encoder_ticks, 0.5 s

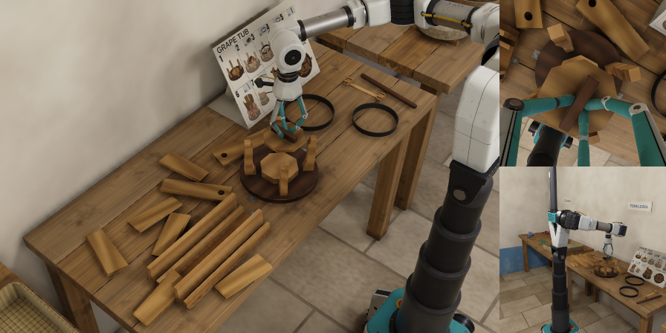R joints 77 16 -91 72 -100 82 -31, 554 33 177, -1 -1 -100, -4 -100 1, 9, tips 0 -20 198, 5 5 196, -5 5 196. Torso joints 523. Base. Camera -276 1189 1459, 45 -54 -71, -77 -64 0
2926,2228,1010,2863,908,2985,1695,9,0,-20,198,5,5,196,-5,5,196,523,0,0,2048

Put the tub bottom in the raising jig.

2853,2182,983,2758,868,2902,1627,26,0,15,185,-5,-21,186,5,-21,186,523,0,0,2048
